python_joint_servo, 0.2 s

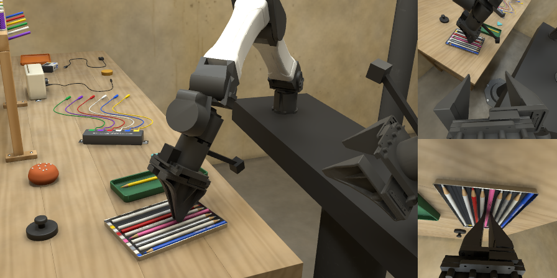R joints 47 52 68 31 105 25, 455 85 18, 50 16 -85, -31 95 0, 9. L joints -44 -18 141 79 41 81, 252 266 192, 36 -71 -60, -76 -60 25, 75. Camera 644 838 489, -28 -88 -38, -95 30 2
right.servo_j([0.818, 0.906, 1.194, 0.544, 1.827, 0.436])
right.gripper.move(0.009)
left.servo_j([-0.769, -0.319, 2.453, 1.381, 0.707, 1.409])
left.gripper.move(0.075)

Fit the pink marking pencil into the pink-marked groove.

right.servo_j([0.818, 0.903, 1.194, 0.545, 1.827, 0.436])
